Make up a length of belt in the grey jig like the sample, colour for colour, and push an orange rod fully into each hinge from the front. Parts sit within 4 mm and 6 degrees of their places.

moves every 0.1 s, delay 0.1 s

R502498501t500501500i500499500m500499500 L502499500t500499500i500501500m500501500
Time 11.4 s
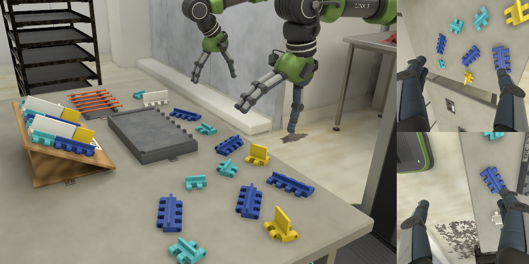C525 R512589546500600500407500462126t500425646i512574647m488574647e573503565 L535576425456588482581548533126t500575645i512426647m488426647e626514462

R499500499499501504500t500509500i500491500m500491500 L506499501500496499500t500491500i500509500m500509500
R494501495496502511500t500512500i500488500m500488500 L512499501501489498500t500488500i500512500m500512500
R495503485492505519500t500511500i500489500m500489500 L520499502502479497500t500489500i500511500m500511500
R500503474488510524500t500510499i500490499m500490499 L528499503504469496500t500489500i500511500m500511500
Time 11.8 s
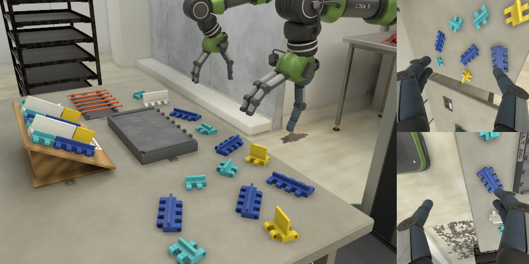C525 R510590545494600498407493464111t500435646i512563647m488563647e575506566 L537577425458589480580546539112t500565646i512436647m488436647e627514462

R515501461486518521500t500511500i500489500m500489500 L532498502505462497500t500489500i500511500m500511500
R533499451485526512500t500511500i500489500m500489500 L533498501505459498500t500489500i500511500m500511500
R549497446486532500500t500512500i500488500m500488500 L532498500506458499500t500489500i500511500m500511500
R559497446488534491500t500511500i500489500m500489500 L531499500508457499500t500489500i500511500m500511500
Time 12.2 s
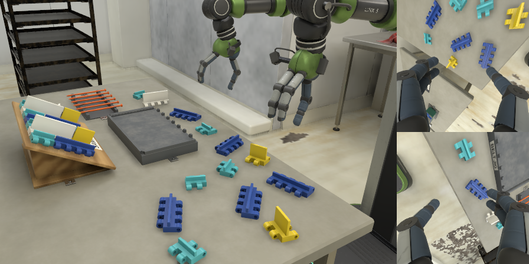C525 R515590532471595488406470486086t500448646i512551647m488551647e592521569 L547576425472591469558542570086t500552646i512449647m488449647e632519464

R563497449491536485500t500511500i500489500m500489500 L531500500510457498500t500489500i500511500m500511500
R566497452495537482500t500511500i500488500m500488500 L533500501511458497500t500489500i500511500m500511500
R566497455498539480500t500512500i500488500m500488500 L535500503512459495500t500489500i500512500m500512500
R566497458501540481500t500512500i500488500m500488500 L537499503513459495500t500488500i500512500m500512500
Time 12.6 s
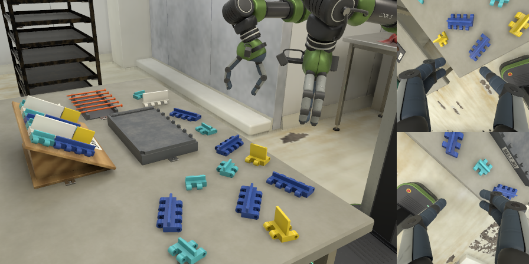C525 R535590515481598489405485528058t500461646i512537647m488537647e604528568 L557576425489595470518532593060t500539646i512462647m488462647e637523464

R565498459503541483500t500512500i500488500m500488500 L538499503513458496500t500488500i500512500m500512500
R563499458504542486500t500513500i500487500m500487500 L537499502511458499500t500487500i500513500m500513500
R561499455504542490500t500506499i500496499m500496499 L537499502510458501500t500495499i500504499m500504499
R561499451502543493500t500516494i500488496m500488496 L537499502509458503500t500485495i500512497m500512497
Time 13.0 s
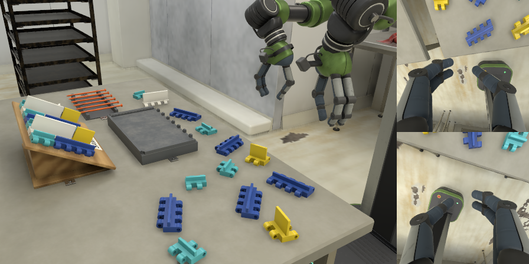C525 R556589501496600498427498568029t500476646i512523647m488523647e613531567 L569576426504598482474519595031t500524646i512476647m488476647e645526463

R561499447500542496500t500505499i500496499m500496499 L538500502508457504500t500496499i500503499m500503499
R560499445499541499500t500511497i500490498m500490498 L539501502508457505500t500488496i500510497m500510497
R560501444499539500500t500495503i500502502m500502502 L542505502507457506500t500503502i500499501m500499501
R560503443499536500500 L545511502506458507500t500497500i500503500m500503500
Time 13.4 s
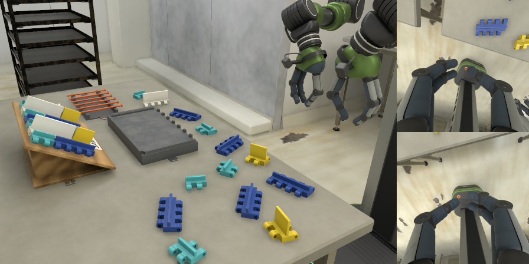C525 R575589483499600501466499594011t500487643i512515645m488515645e624534566 L582577426506600494431508572014t500514643i512484645m488484645e658533467

R556511446498528500500 L546524503504467506500t500506503i500497502m500497502
R551521451498518500500 L543538503502480504500
R539529464 L532544503
R524532479499504500500 L519541502
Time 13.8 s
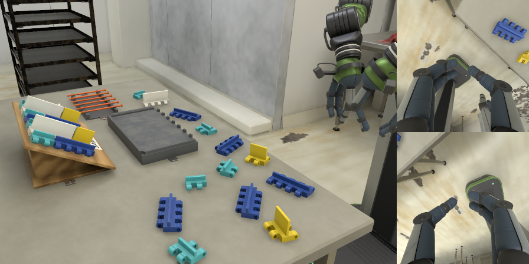C525 R595595464499600501497499600021t500480646i512519647m488519647e630533560 L597587427500600501410500544021t500520646i512482646m488482646e676538478

R511525491 L509529502
L503516501
R501505501
hold
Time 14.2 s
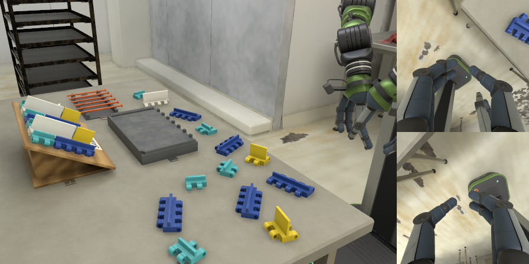C525 R597601461499600500498500600022t500480646i512519647m488519647e630533558 L599595427500600500410500544021t500520646i512482646m488482646e678538479

R501500502
hold
hold
hold
R500499502 L500498502
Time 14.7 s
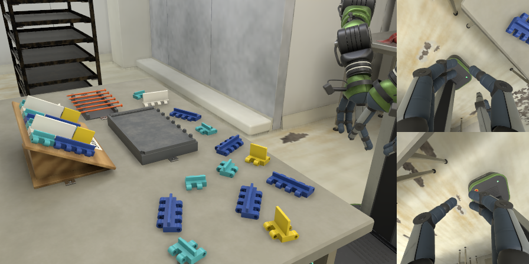C525 R597602461499600500498500600022t500480646i512519647m488519647e630533558 L600595427500600500410500544021t500520646i512482646m488482646e678538479

hold
hold
hold
L501499502
B502500500
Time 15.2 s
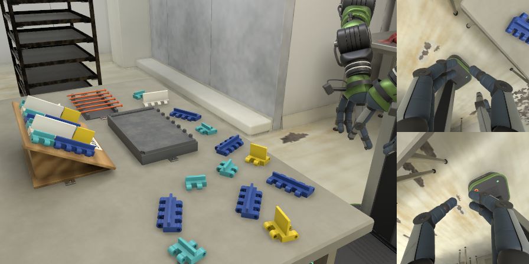C525 R597602462499600500498500600022t500480646i512519647m488519647e630533558 L599595427500600500410500544021t500520646i512482646m488482646e678538479

B507498501
R500499501 B513496502
B520494504
B527493505
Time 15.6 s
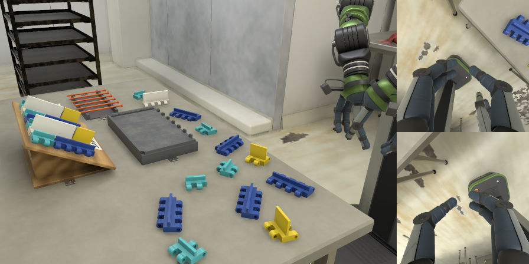C525 R595601461499600500498500600022t500480646i512519647m488519647e628533558 L597595427500600500410500543021t500520646i512482646m488482646e675538479

B533491505
B539490506
B544489507
B548487508
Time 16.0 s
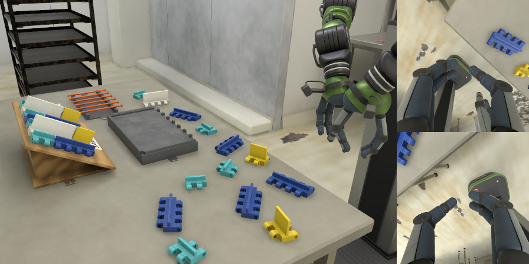C525 R578601457499600500496500600022t500480646i512519647m488519647e609533554 L581595422500600500409500542021t500520646i512482646m488482646e658538476

B552486509
B555486510
B558485510
B559484509
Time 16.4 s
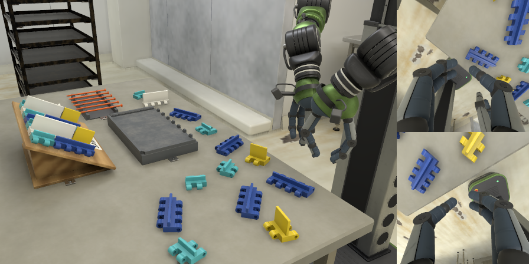C525 R560601451499600500493500600022t500480646i512519647m488519647e591533550 L564595417500600500408500539021t500520646i512482646m488482646e642538474

B560484510
B560485510
B560485510
B559485509
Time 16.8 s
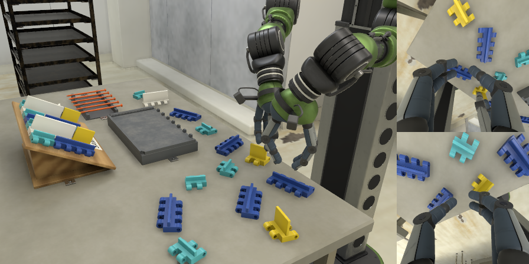C525 R536601444500600500490500600022t500480646i512519647m488519647e565533544 L541595410500600500407500537021t500520646i512482646m488482646e618538469

B556485509
B553486509
B549487509
B545488508
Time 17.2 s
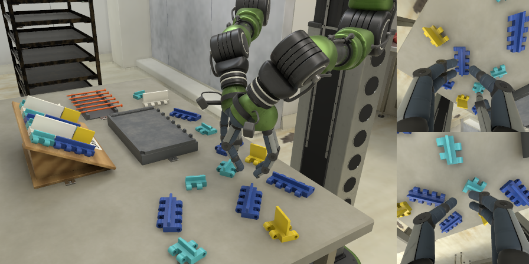C525 R515602437500600500488500599022t500480646i512519647m488519647e541533537 L520595403500600500406500534021t500520646i512482646m488482646e596538464

B540489507
B535490506
B529492505
B522494503
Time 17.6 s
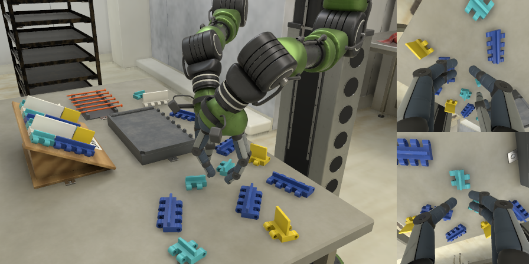C525 R499602431500600500485500599022t500480646i512519647m488519647e520533531 L505595397500600500405500532021t500520646i512482646m488482646e577538459

B516496502
B509498502
hold
hold
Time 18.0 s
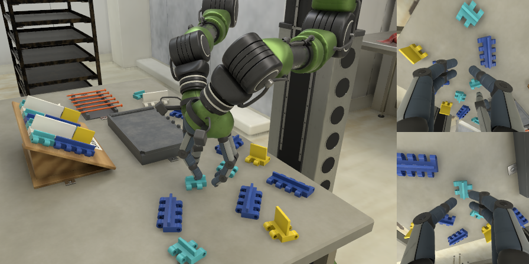C525 R495602429500600500485500599022t500480646i512519647m488519647e515533530 L501595396500600500405500532021t500520646i512482646m488482646e573538458

hold
hold
hold
R498499501
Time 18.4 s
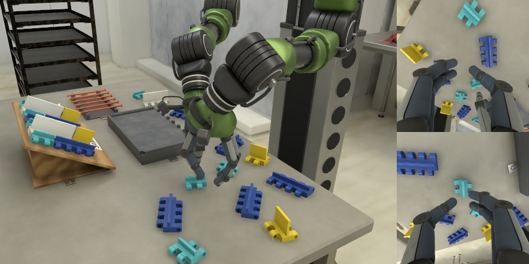C525 R495601430499600500485500599022t500480646i512519647m488519647e515533530 L502595396500600500405500532021t500520646i512482646m488482646e573538458

R498499502
R500505503
R501514503
R501518502
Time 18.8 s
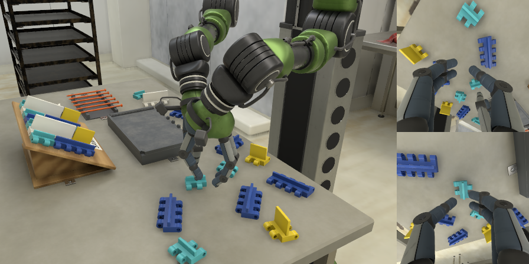C525 R495602430500600500485500599022t500480646i512519647m488519647e515533530 L502595396500600500405500532021t500520646i512482646m488482646e573538458

R500516501
R500511501
R500506501
R500503501
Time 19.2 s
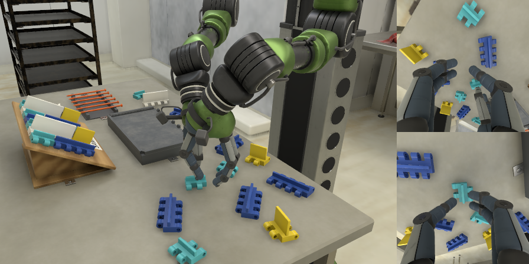C525 R495608430500600500485500599022t500480646i512519647m488519647e515532529 L502595396500600500405500532021t500520646i512482646m488482646e573538458

hold
hold
hold
hold
R502509503500500499500
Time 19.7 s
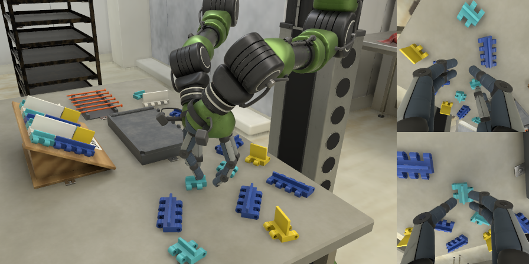C525 R495608430499600500485500599022t500480646i512519647m488519647e515532529 L502595396500600500405500532021t500520646i512482646m488482646e573538458

R503519504t500505500i500496500m500496500
R503526504i500495500m500495500
R502525503t500505500i500495500m500495500
R502518503t500505500i500495500m500495500
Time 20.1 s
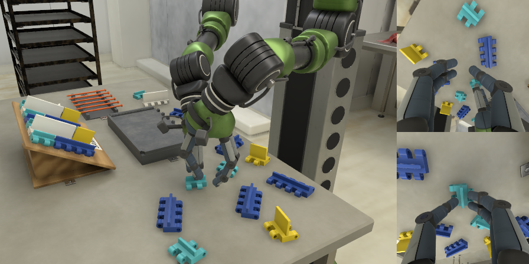C525 R495614430500600500485500599014t500484646i512515647m488515647e515532528 L502595396500600500405500532021t500520646i512482646m488482646e573538458

Rt500505500i500495500m500495500
Rt500504500i500495500m500495500
R501506504t500505500i500500499m500500499
R501506503501500499500t500501500i500499500m500499500
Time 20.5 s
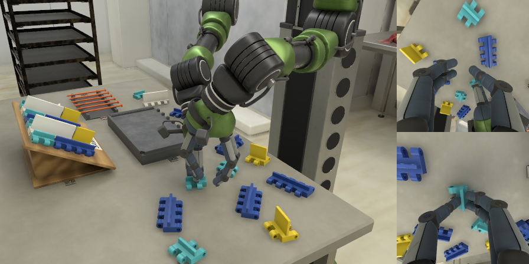C525 R496616430500600499485501599006t500488646i512512647m488512647e514531526 L502595396500600500405500532021t500520646i512482646m488482646e573538458

Rt500504498i500496498m500496498
Rt500505497i500494498m500494498
Rt500506497
Rt500504499i500497500m500497500
Ri500496499m500496499
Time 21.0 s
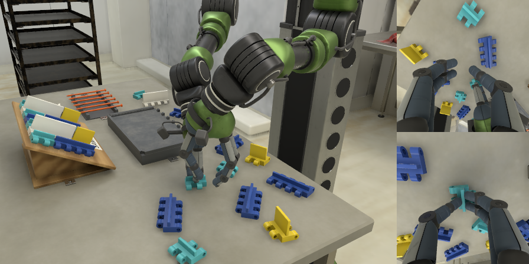C525 R496616430501600499485501599003t500490644i512510645m488510646e514531526 L502595396500600500405500532021t500520646i512482646m488482646e573538458

R501498505 L503499500500496500500
R500485505 L508499499500490500500
R494470513t500506498i500496499m500496499 L514499495500481500500
R483454524500499500500t500507497i500495498m500495498 L519499491500472500500
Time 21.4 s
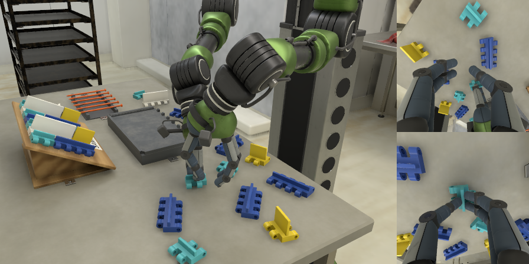C525 R495614431501600500485500599003t500490645i512510646m488510646e514532527 L503595395500600500403500526021t500520646i512482646m488482646e573538458

R472455542500497500500i500494498 L514499484499465500500
R461466556500495500500m500494498 L502499477499461500500
R455480565501492500500 L486498471499460500500
R451491568501491500500 L474499467499459500500
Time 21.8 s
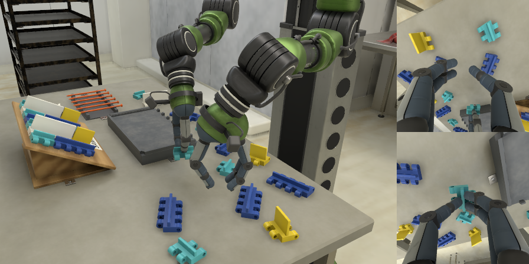C525 R486601444501600500482500598002t500491644i512510646m488510646e515535539 L507595389500600500401500487021t500520646i512482646m488482646e576538461

R450497569500490500500 L468503465499460500500
R450499569500490501500 L464510464499461500500
R451500570500489501500 L468520469499469500500
R452500570500489501500 L476529478499481501500
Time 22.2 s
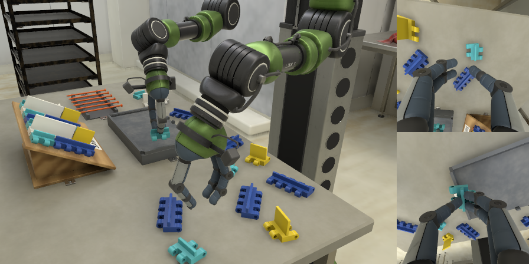C525 R470600466501600500471501596002t500491644i512510646m488510646e517538551 L496597378501600501417501445021t500520646i512482646m488482646e569537454

R452500570501489500500 L486532488499491501500
R451500570501490500500 L494527495
R451500570501490500500 L498518499
R451500570500491500500
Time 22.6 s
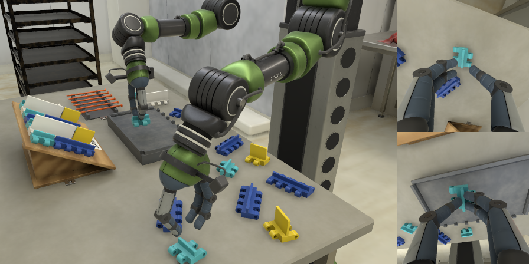C525 R454600489501600500459501591002t500491644i512510646m488510646e517538556 L491606373500600500424500435022t500520646i512482646m488482646e562535447

R454501566500492500500 L501504501
R458502559501494500500
R468503546501496501500 L501501501
R479505531
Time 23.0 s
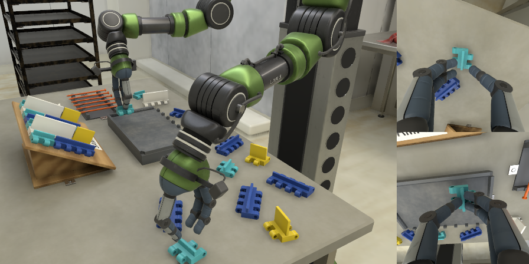C525 R439601510501600499452501588002t500491644i512510646m488510646e512538556 L491608373500600500424500435022t500520646i512482646m488482646e562535447

R489505517
R496504507
R499502502
L501499500
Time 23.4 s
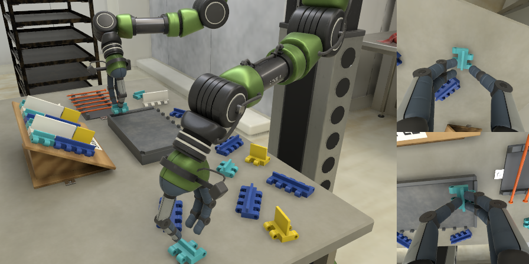C525 R435602515500600500451500587002t500491644i512510646m488510646e508537556 L491609373500600500424500435022t500520646i512482646m488482646e562535447

R501501500
hold
hold
hold
hold
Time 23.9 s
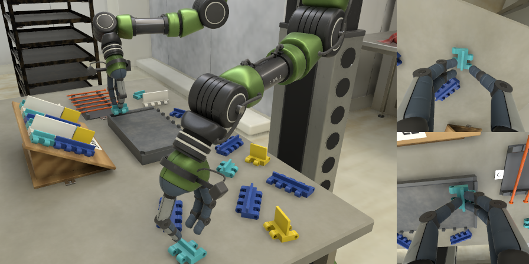C525 R435603515500600500451500587002t500491644i512510646m488510646e508537556 L491608373500600500424500435022t500520646i512482646m488482646e562535447

hold
hold
R502499501 L502499500
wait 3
R501501499 L502509500
R501502498500499499500 L503518500t500495500i500504500m500504500
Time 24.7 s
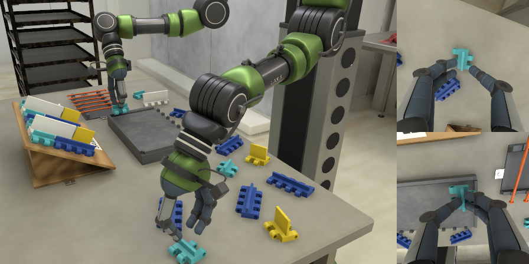C525 R435603515500600500451500587002t500491645i512510646m488510646e509537556 L491608373500600500424500435022t500520646i512482646m488482646e562535447

R501502498 L503524500t500494500i500505500m500505500
R501502499 L502523500t500494500
R500503500 L501516500500500500500t500494500i500505500m500505500
R500506500 Lt500494500i500505500m500505500
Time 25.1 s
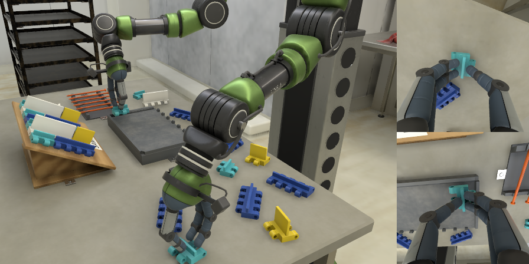C525 R435604515501600500450501587002t500491644i512510646m488510646e508537556 L492616372500600500424500435011t500514646i512486646m488486646e561535446

R501508501 Lt500495500i500505500m500505500
R501510501 Lt500495500i500501500m500501500
R501509500 Lt500499499i500501499m500501499
R500508500 Lt500496498i500504498m500504498
